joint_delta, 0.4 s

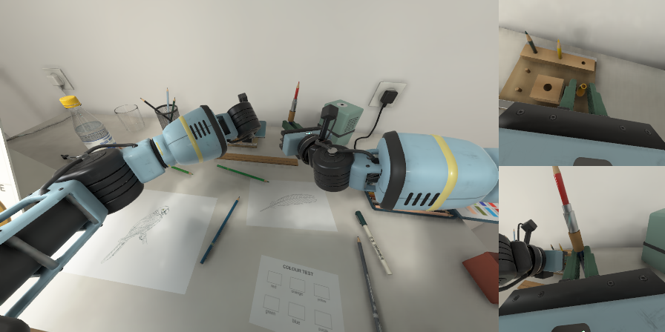R joints 136 31 -109 106 -4 -54 -72, 704 -51 125, 94 34 -9, 34 -94 -1, 10. L joints 117 12 -76 67 -146 66 59, 796 70 31, 76 0 -65, 0 -100 0, 22. Torso joints 207. Base. Camera 258 10 368, 73 9 -68, 12 -99 0

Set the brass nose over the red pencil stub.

R500500500500500500500490 L499500500500499499501478 B500500500
